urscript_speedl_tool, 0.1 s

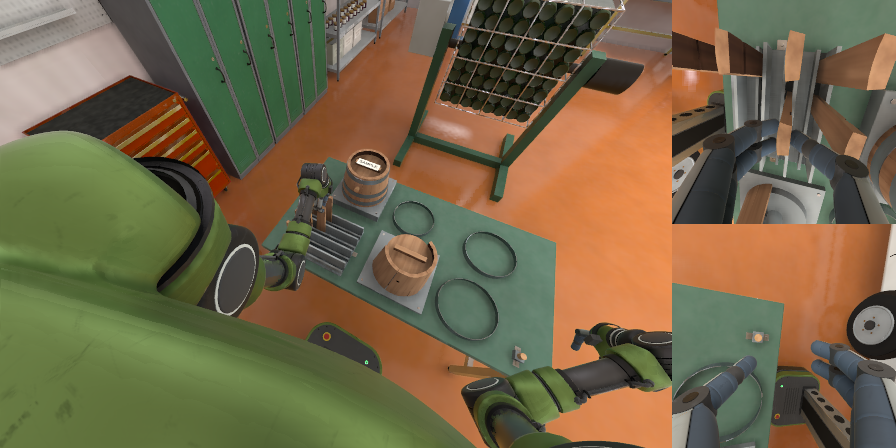R 694 739 -12, 11 94 -33, -26 -30 -92, 59, tips 0 -39 145, 12 37 146, -12 37 146. L -64 816 567, -9 98 -17, 46 19 87, 9, tips 0 13 145, 12 -13 146, -12 -12 146. Base. Camera 1003, 0 86 51, 100 0 0

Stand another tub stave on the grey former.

speedl(in_tool([0.000, 0.000, 0.000, 0.00, 0.00, 0.00]), a=5) # right
rq_move(135) # right
set_thumb([0.000, 0.000, 0.000]) # right
set_index([0.000, 0.000, 0.000]) # right
set_middle([0.000, 0.000, 0.000]) # right
speedl(in_tool([-0.069, -0.007, -0.129, 0.00, 0.00, 0.00]), a=5) # left
rq_move(255) # left
set_thumb([0.000, 0.000, 0.000]) # left
set_index([0.000, 0.000, 0.000]) # left
set_middle([0.000, 0.000, 0.000]) # left
set_base([0.000, 0.000, 0.00])
